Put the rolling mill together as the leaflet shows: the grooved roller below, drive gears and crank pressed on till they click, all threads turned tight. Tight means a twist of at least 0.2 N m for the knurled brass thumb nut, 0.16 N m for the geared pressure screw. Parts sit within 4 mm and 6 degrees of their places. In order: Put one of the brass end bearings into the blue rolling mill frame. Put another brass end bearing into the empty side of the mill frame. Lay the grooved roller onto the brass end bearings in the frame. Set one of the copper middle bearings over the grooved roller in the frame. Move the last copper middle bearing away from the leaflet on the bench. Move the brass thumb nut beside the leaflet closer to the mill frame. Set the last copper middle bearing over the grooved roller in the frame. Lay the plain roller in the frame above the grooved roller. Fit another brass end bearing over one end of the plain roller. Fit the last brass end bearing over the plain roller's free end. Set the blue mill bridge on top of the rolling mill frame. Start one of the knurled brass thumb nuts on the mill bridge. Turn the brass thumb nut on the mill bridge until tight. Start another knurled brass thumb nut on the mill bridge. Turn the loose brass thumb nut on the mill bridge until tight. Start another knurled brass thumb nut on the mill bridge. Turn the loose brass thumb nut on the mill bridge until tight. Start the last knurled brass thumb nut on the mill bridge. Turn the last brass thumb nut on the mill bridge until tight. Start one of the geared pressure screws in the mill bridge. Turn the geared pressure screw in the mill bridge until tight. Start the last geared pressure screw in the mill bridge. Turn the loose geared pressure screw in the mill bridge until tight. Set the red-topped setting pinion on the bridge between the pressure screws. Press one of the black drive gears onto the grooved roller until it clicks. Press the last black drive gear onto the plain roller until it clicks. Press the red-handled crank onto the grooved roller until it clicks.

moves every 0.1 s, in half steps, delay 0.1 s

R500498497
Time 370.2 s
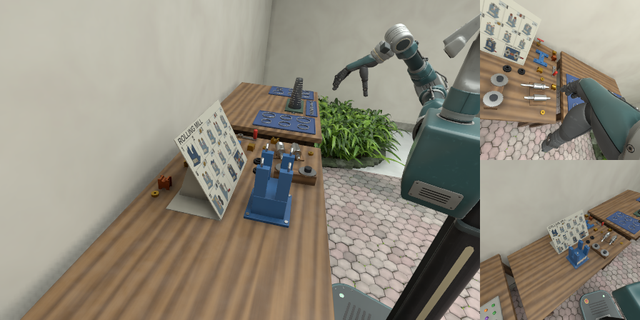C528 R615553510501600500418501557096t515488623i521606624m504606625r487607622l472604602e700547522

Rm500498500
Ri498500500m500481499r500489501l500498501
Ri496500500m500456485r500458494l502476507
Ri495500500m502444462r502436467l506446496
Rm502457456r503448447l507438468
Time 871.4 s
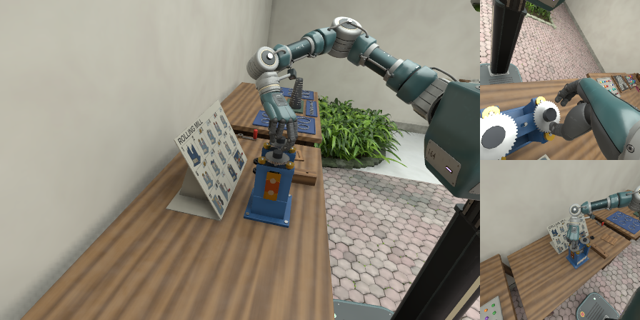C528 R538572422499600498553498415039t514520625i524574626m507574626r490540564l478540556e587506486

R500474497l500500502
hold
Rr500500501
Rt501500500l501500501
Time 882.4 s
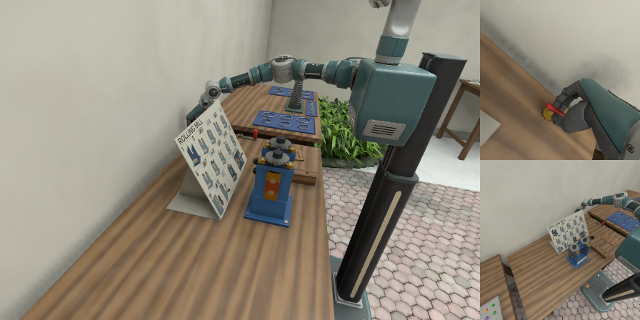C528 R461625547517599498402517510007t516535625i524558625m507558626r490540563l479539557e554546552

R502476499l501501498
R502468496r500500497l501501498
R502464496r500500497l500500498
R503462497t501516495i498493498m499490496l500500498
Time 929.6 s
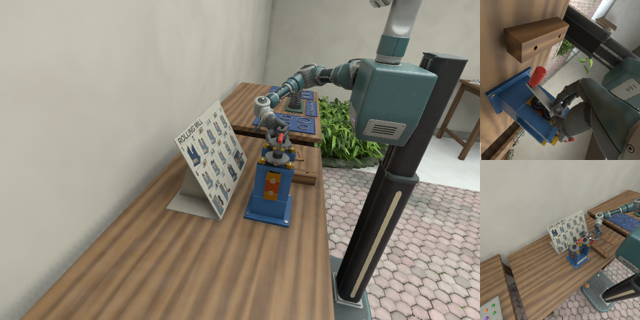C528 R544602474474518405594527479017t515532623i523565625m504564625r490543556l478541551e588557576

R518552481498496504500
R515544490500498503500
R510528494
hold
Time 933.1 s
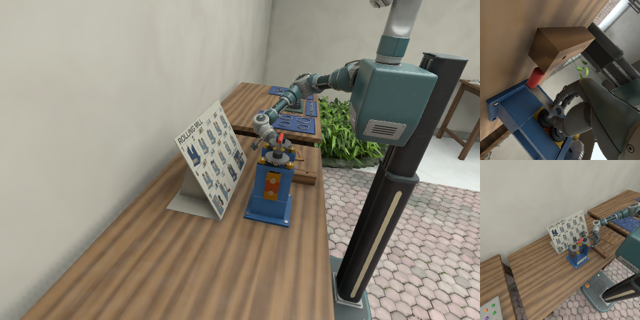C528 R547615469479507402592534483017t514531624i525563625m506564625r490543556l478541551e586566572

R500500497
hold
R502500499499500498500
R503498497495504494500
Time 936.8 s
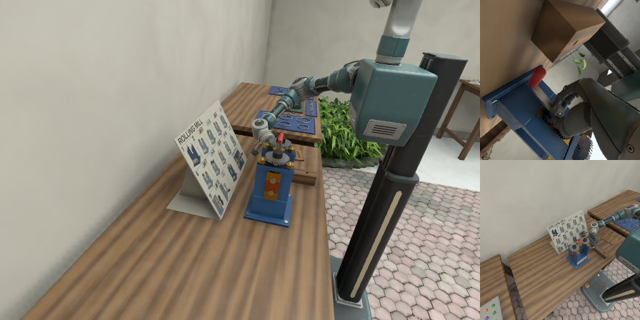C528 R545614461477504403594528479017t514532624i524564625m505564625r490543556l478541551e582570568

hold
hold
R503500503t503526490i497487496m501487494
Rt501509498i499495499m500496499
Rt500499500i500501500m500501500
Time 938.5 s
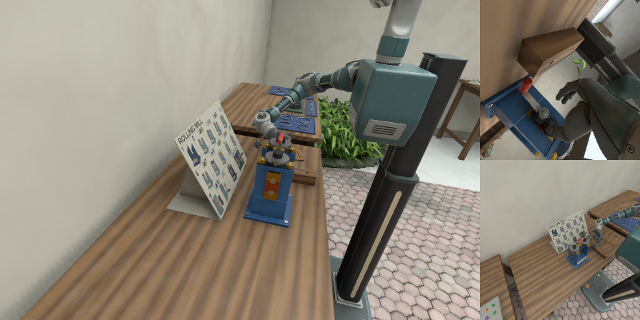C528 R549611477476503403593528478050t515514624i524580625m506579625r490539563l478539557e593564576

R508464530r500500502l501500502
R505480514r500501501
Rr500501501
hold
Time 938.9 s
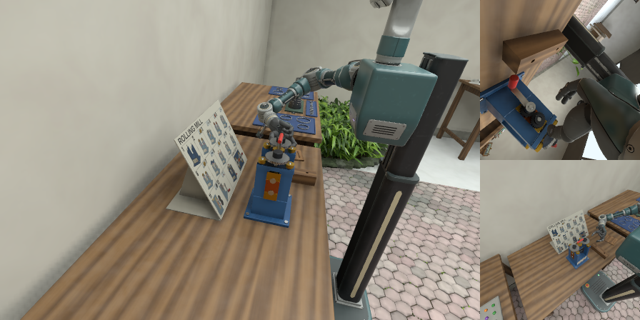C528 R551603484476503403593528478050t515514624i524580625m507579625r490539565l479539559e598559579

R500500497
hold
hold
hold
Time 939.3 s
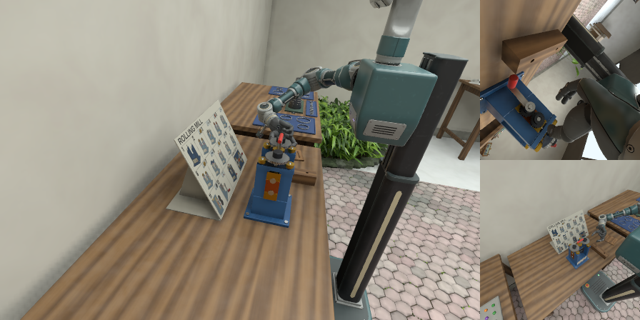C528 R551603484476503403594528478050t515514624i524580625m507579625r490540566l479539559e598559579

hold
hold
hold
hold
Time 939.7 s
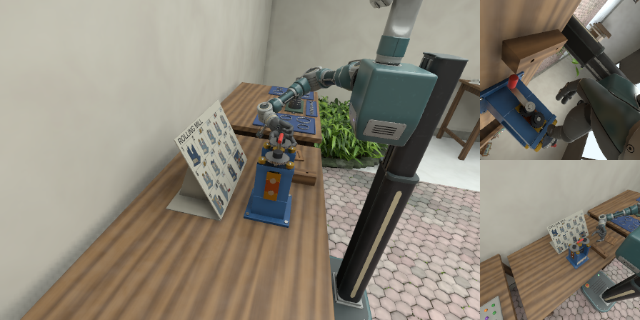C528 R551603484476503403594528478050t515514624i524580625m507579625r490540566l479539559e598559579

done
